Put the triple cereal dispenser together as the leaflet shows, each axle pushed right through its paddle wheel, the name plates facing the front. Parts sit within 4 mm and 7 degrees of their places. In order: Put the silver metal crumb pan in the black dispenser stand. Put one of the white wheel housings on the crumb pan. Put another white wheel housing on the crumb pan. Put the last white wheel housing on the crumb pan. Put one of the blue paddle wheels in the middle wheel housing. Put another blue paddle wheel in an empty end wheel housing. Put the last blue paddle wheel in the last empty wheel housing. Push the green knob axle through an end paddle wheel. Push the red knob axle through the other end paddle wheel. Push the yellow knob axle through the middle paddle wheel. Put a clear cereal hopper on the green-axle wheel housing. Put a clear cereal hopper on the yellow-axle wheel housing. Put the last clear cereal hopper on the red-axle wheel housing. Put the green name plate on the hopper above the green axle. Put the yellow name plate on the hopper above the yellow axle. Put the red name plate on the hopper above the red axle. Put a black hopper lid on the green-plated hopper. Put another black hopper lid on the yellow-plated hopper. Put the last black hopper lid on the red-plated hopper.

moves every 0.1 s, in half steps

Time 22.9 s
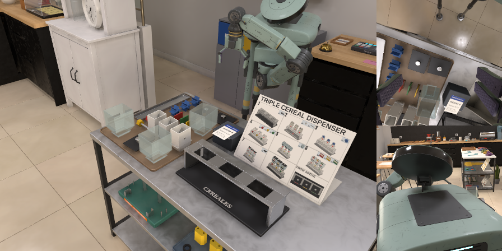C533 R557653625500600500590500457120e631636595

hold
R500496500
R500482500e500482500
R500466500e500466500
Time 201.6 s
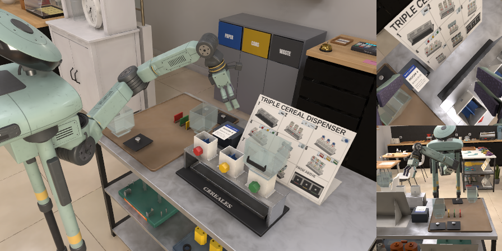C533 R545648523544590503492508401120e444638543

R475542595504532507500
R475548595503532509500
R476554591501532510500
R477560588499532509500
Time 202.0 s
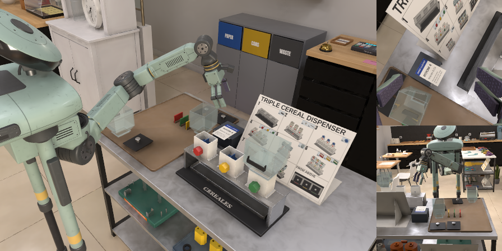C533 R540659543538592494467508406120e438646550

R479566581499532509500
R480574572497532510500
R484578558494532508500
R489570544495526504500
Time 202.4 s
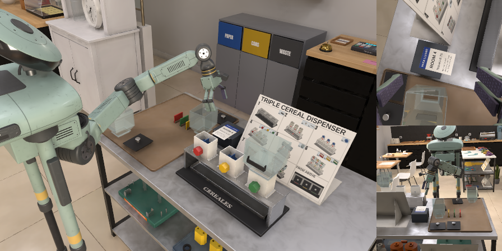C533 R536675558529594482444502417120e437654552

R493556530497518503500
R494532515499510503500
hold
hold
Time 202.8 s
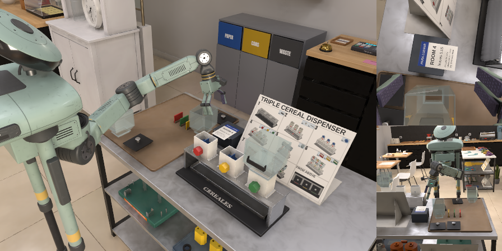C533 R535681561527594479439500421120e437658552

hold
B500501500
B500505500
B501513500
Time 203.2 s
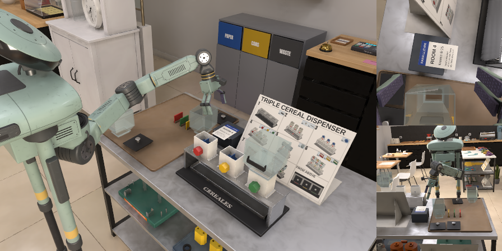C533 R534681562527594480439500421120e437658553

B502522499
B502530499
B502534499
B502535499
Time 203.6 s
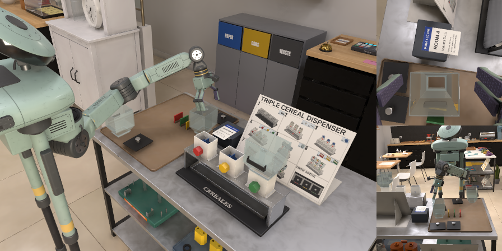C533 R526681571527594479439500421120e429658562

B502533499
B502529500
B501522500
B501514500
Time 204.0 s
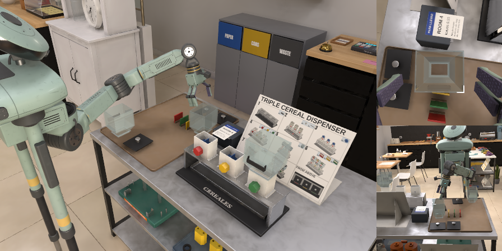C533 R518681580527594479439500421120e421658571

hold
hold
hold
hold
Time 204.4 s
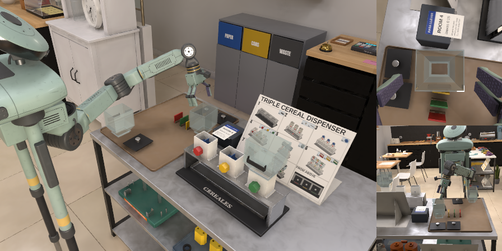C533 R518681580527594479439500421120e421658572

hold
hold
hold
R503520497
R508540491
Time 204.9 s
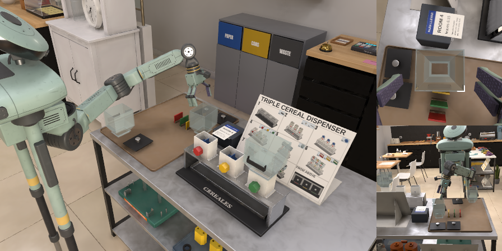C533 R518682580527594479439500421120e420659572

R511552490500502500500
R513552489
R513548487
R511540490
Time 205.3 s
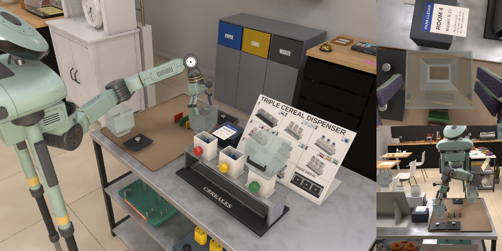C533 R521693578527594479438500421120e421665573

R507524496
R502508499
hold
R500500500500500500480
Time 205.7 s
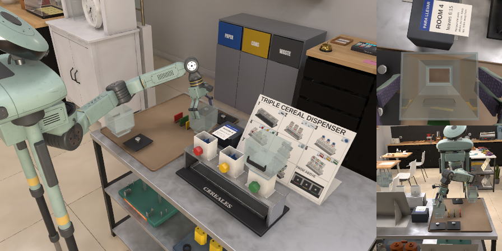C533 R522696577527594479438500421120e421667573

R500500500
hold
hold
hold
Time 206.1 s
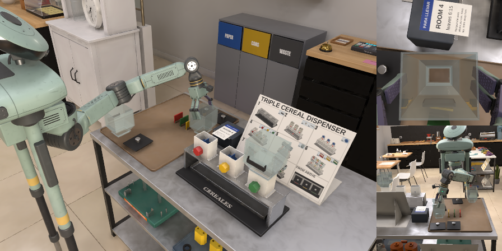C533 R522697577527594479438500421110e421667573

hold
hold
hold
hold
hold
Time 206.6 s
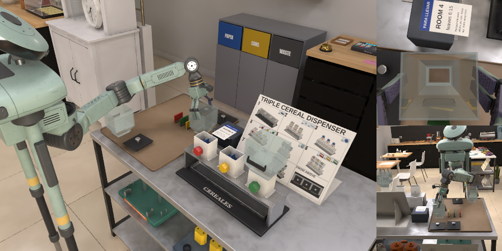C533 R522696577527594479438500421109e421667573

R500476500
R500448500
R499420498501496502500
R501402497501490502500
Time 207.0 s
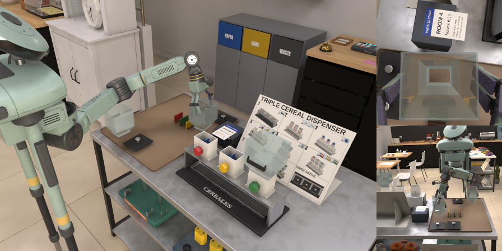C533 R522687577527594480439500421109e423661572

R506396492501482504500
R512398485502474506500
R521406470502468506500
R530414452503466503500
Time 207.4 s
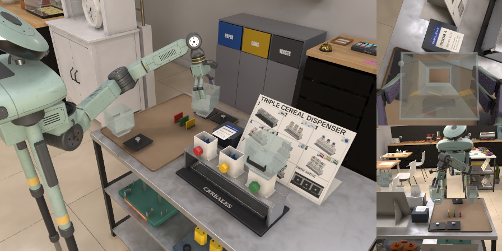C533 R524665574526595485455498411109e429646566

R534430433503466503500
R534444421501464504500
R532458413501464504500
R529466410503466501500e532474464
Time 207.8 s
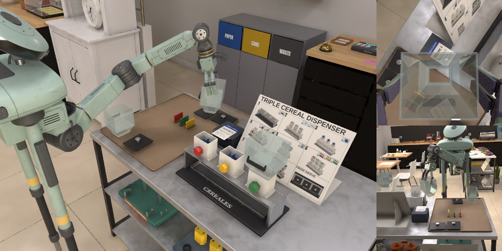C533 R532652557527596494481499402109e436636557

R526472402503466501500e533478461
R524478403501468502500e531480460
R520480398500466500500e532478457
R517482399502466499500
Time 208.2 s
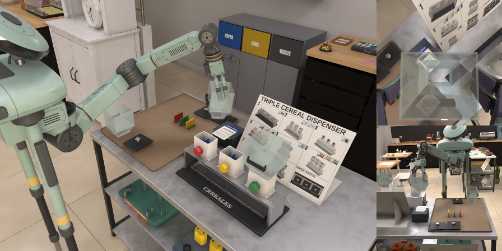C533 R537647536527596502506500400109e443632548

R513486396502466499500
R510488399501466497500
R506488399501466497500
R503488396501466497500
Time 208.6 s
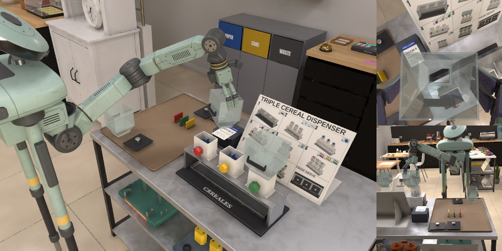C533 R540644514526596510532502405109e449627537

R498492395501466497500
R494494396501466496500
R489496398501466496500
R481500401503466495500
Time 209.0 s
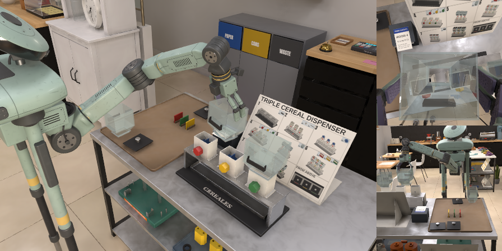C533 R538643491525595518556501417109e454623524

R479504420503472495500
R482504441501480496500
R490502470499490498500
R497502491
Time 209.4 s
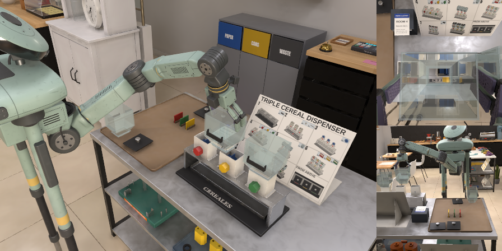C533 R535644478525594524568500427109e456621517

hold
R501500502498500501500
R502498499
R516500497
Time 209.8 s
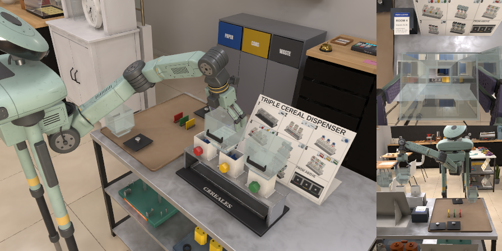C533 R535644478525594523568500427109e456622517

R530504494
R537508492
R535510492502500499500
R523514494
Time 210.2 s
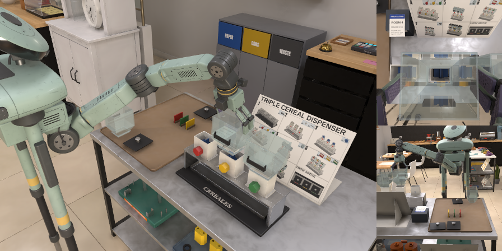C533 R542646476524594523568501427109e460623510

R510518499
R503520501
R500516500
R499514498
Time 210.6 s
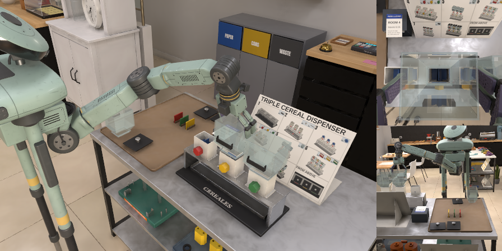C533 R544650476525594524568500427109e460625511

R500512500
R501508502
hold
hold
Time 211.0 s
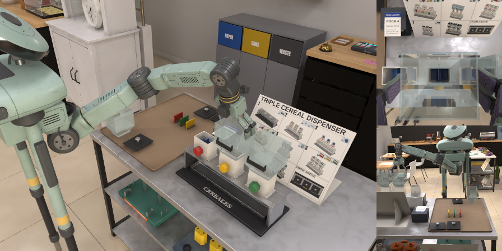C533 R544652476525594523568500427109e461626512

R500502500500500500511
hold
hold
hold
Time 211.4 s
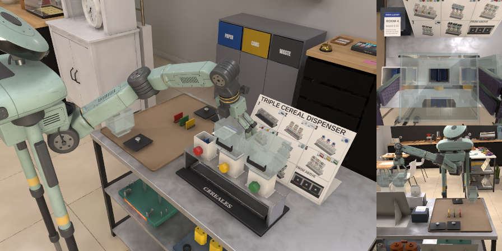C533 R544652476525594523568500427120e461626512

hold
hold
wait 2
R494476494
R486450490
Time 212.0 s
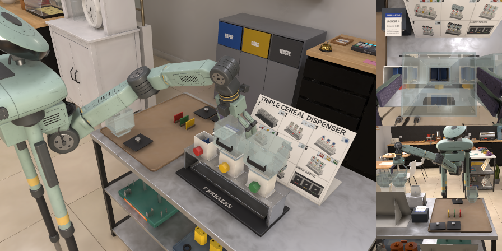C533 R543648475525594523568500427120e460625512

R482432491
R480432498
R475448513
R463472527
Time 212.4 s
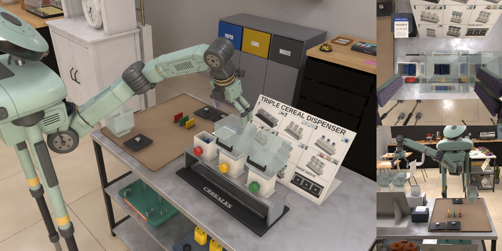C533 R538636476525594523568500427120e457619508

R448496545499504498500e472498586
R433512559499512498500
R425522566499520496500
R421528567497526492500
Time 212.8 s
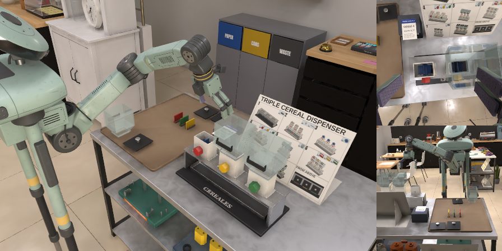C533 R523639489531593520560497420120e448619531

R421528565497532492500
R421528567499534492500e426544612
R423530566502534493500e425554602
R421532567502534493500e421560592
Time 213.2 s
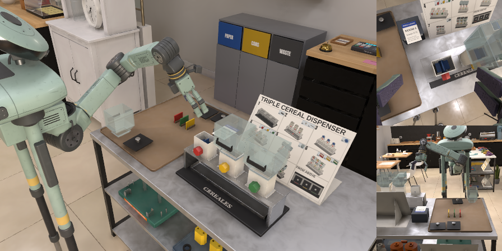C533 R506645503542590512537494407120e431628556

R423532564504532494500e420564582
R423532566507532496500e404552571
R423532566507534496500e388544561
R423530564508534497500e378540552
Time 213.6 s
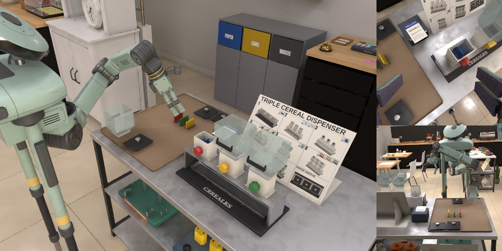C533 R490652517549587505513498401120e410640572

R421532565508534499500e379544541
R423534564508534499500e395564532
R421534565509534501500e401576525
R423532564508532504500e398558511
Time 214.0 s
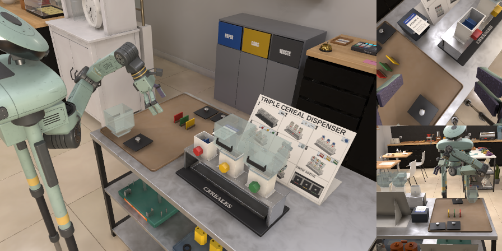C533 R472659531550587498487505401120e386653579

R423532564506532504500e398560503
R423532564504532505500e399556494
R423534564504532505500e400550485
R423532564502532506500e399536477
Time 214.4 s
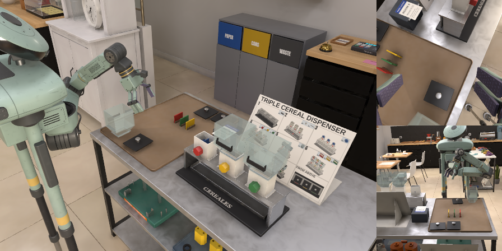C533 R455666544546588489464507407120e363665578

R423532564497532505500e403526470
R423532564497532505500e411526467
R424532562495532504500e416516463
R423532564492532503500e418498458
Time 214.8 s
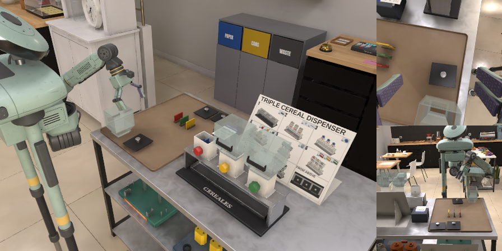C533 R438673558539589475442503419120e343671571

R423530564492528501500e421486455
R424530562493524498500e430480456
R421530565495516497500e438478455
R426526563497508499500e447468457
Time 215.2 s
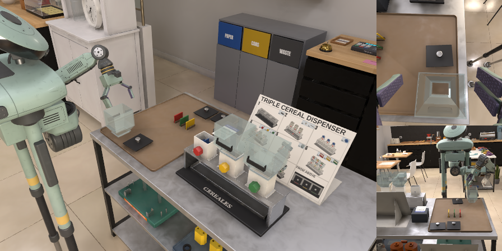C533 R421679572536586465430500429120e328669561

R436522553e457462462
R453516537e478482478
R475508521e490496491
hold
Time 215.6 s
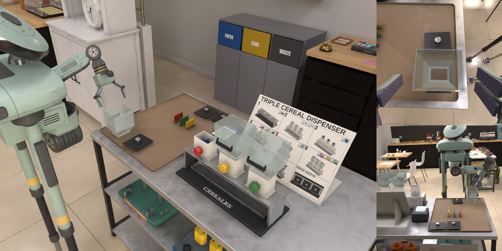C533 R413682579536586464430500429120e321665555

R500500500
hold
R502502499
R508516493500502500500
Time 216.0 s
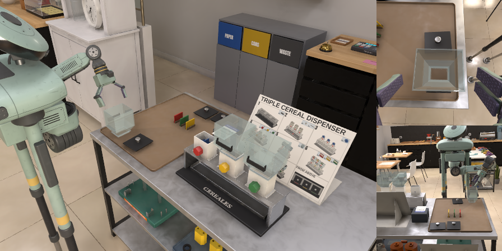C533 R413683579536586465429500429120e321665555

R514534485
R517544482500502500500
R519548481
R519544481
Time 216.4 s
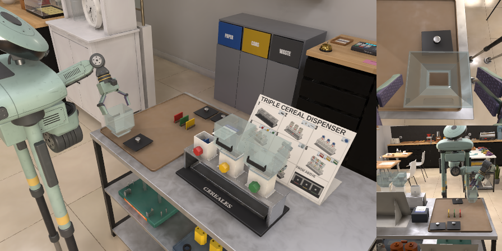C533 R417692575535586464428500430120e321670555

R516538484
R508520491
hold
R500500500
R500500500500500500480
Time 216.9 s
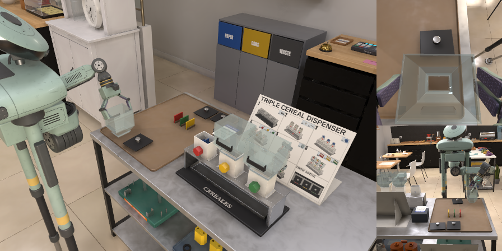C533 R418696573535586464429500430120e321673555

hold
hold
hold
hold
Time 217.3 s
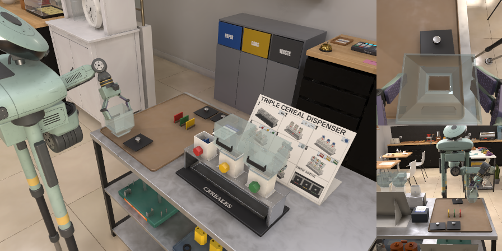C533 R418696573535586464428500430110e321673555

hold
hold
hold
R507476502
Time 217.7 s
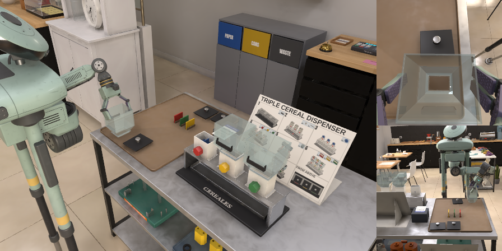C533 R418696573535586464428500430110e321673555

R518450504
R540432505
R561422505e554436541
R575420498
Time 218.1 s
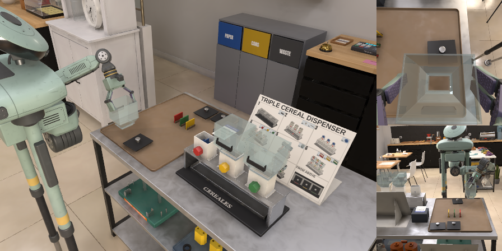C533 R427683574535587464428499430109e329663562

R580426488
R581434479501494502500
R583438472501486504500
R581444466504476505500
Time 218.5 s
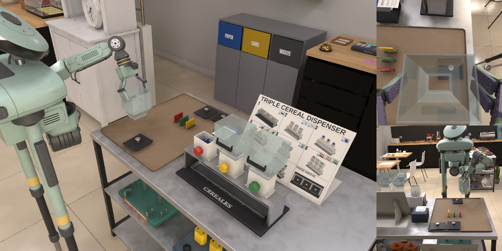C533 R444668570534587466432498427109e343649568

R575452466504468507500
R570460464504464507500
R571462461504462505500e551448500
R571464459504462505500e560468509
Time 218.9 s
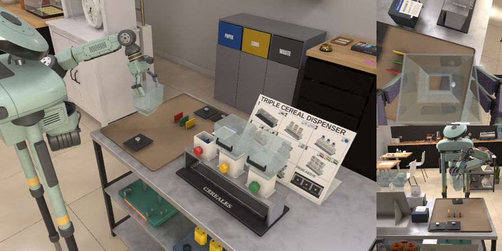C533 R461658562537590478453498412109e354635568

R570466457502464506500e571484516
R567470454503464503500e580494519
R568470452503462503500e589500519
R567474450503462501500e595498512
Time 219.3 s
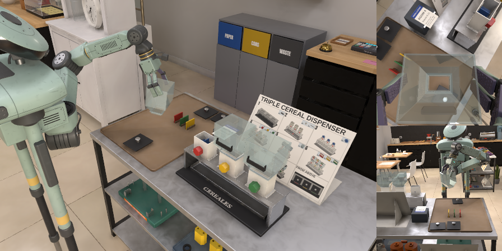C533 R476651552538592491479499402109e371632572

R569474447503462501500e594488502
R564476447504462501500e590480493
R563476443504462499500e592478486
R564480438503462497500e592478479
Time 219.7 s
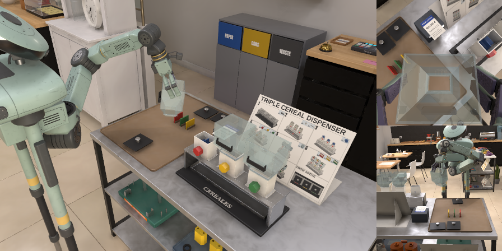C533 R490646541538592504508501400109e392629571

R561482437503462497500e595482474
R558484436503462495500e595488470
R556488435502464493500e590484461
R551490432504464492500e577474453
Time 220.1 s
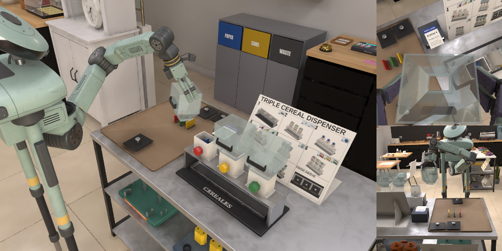C533 R503643527538591517536502407109e413625564

R545492426504464492500e581480447
R537498422503464490500e574480445
R527504423503466490500e559476444
R515506434503470490500e552486453
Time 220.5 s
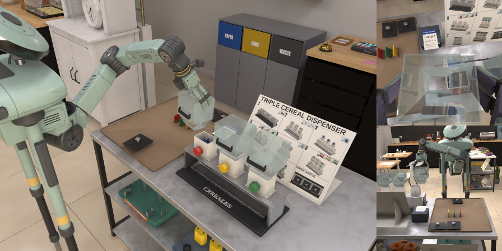C533 R512643510538588530560501420109e428619552

R510506448502478493500e548504467
R505504471501488496500e530508482
hold
hold
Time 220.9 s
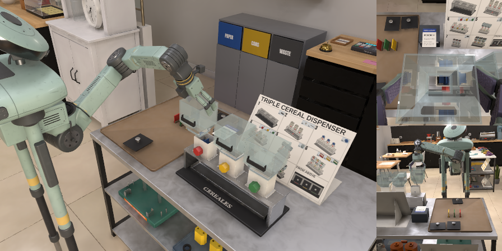C533 R513643503537586535569500427109e435620547

hold
R515502495
R531504492501500502500
R535508490
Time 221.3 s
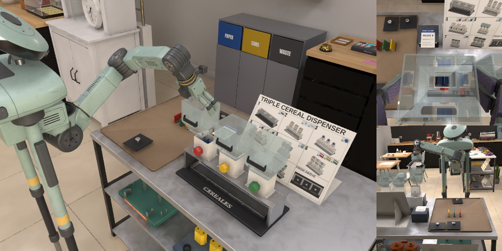C533 R516644502537586535569500427109e437620545

R533510491
R521516495
R509520497
R500518500
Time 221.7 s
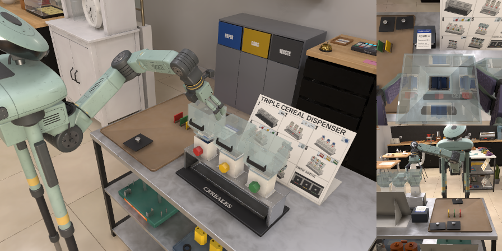C533 R521647501537586535568500427109e440621543

R498516501
R500514500
R499514498
R500508500501500502500
